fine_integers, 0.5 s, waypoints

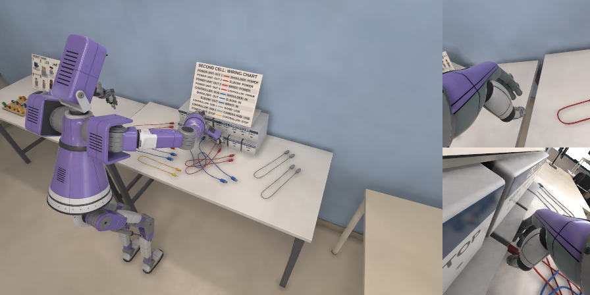R 579 -373 38, 11 1 -99, 9 -100 0, 27, tips 15 26 124, 24 70 125, 7 66 125, -10 41 61. L 469 310 196, 7 -7 -99, -78 -62 -2, 22, tips 15 -28 124, 24 -66 125, 7 -66 125, -10 -40 66. Base. Camera -440 -948 1113, 64 34 -69, 44 -90 -3
57926,-37274,3806,-31289,-1366,-1676,2671,1530,2608,12395,2442,6951,12497,676,6607,12508,-1001,4066,6121,46910,31004,19597,27996,-13515,1509,2243,1507,-2832,12413,2380,-6573,12529,656,-6576,12515,-1008,-4036,6586,0,0,0

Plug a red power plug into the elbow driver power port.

54935,-36763,7808,-31142,-2907,-1682,2565,1485,2656,12453,2370,6667,12500,671,6598,12504,-999,3998,6600,47426,24694,17838,27997,-13514,1508,2198,1522,-2817,12414,2384,-6631,12546,679,-6656,12542,-1008,-3960,6595,-1,8,5
